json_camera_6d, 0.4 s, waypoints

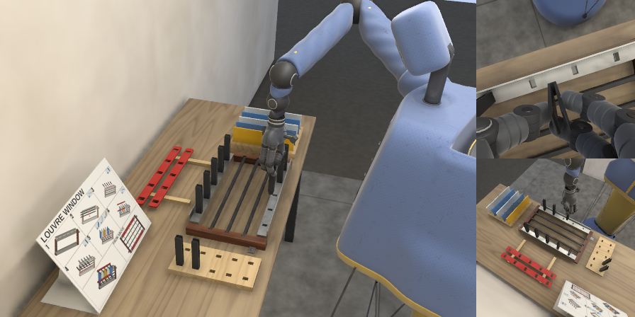R 124 36 1808, -4 87 49, -59 37 -72, 0, tips 0 -13 175, 15 14 178, -15 4 176. Base. Camera 1213, 3 -83 -55
{"arm": {"position": [0.124, 0.036, 1.808], "rotation": [0.810, 0.314, -0.496, -0.585, 0.374, -0.719], "gripper": 0.000, "thumb": [0.000, -0.013, 0.175], "index": [0.015, 0.014, 0.178], "middle": [-0.015, 0.004, 0.176]}, "base": [0.000, 0.000, 0.000]}

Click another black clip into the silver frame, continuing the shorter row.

{"arm": {"position": [0.143, 0.031, 1.847], "rotation": [0.806, 0.313, -0.502, -0.590, 0.375, -0.715], "gripper": 0.000, "thumb": [0.000, 0.014, 0.160], "index": [0.015, -0.016, 0.162], "middle": [-0.015, -0.010, 0.169]}, "base": [0.000, 0.000, 0.001]}
